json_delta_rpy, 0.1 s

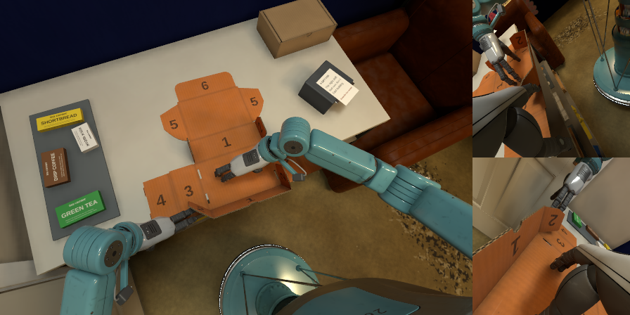R 480 -15 765, 3 1 -100, 19 98 1, 96, tips 15 -9 124, 21 101 125, 3 110 124. L 408 253 796, -5 26 -96, -17 95 26, 96, tips 24 -25 124, 26 -143 97, 5 -157 99. Base. Camera 345 124 1454, 25 -20 -95, -43 -90 8

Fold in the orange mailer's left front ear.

{"right": {"grip": 0.87, "thumb": {"thumb_x": -0.2, "thumb_y": 1.1, "thumb_z": -0.4}, "middle": {"middle_x": 0.6, "middle_y": -1.9, "middle_z": 0.5}}, "left": {"position": {"x": 9.1, "y": -7.5, "z": 3.8}, "rotation": {"roll": -0.1, "pitch": 0.0, "yaw": -2.3}, "middle": {"middle_x": -0.6, "middle_y": -1.9, "middle_z": -2.5}}}
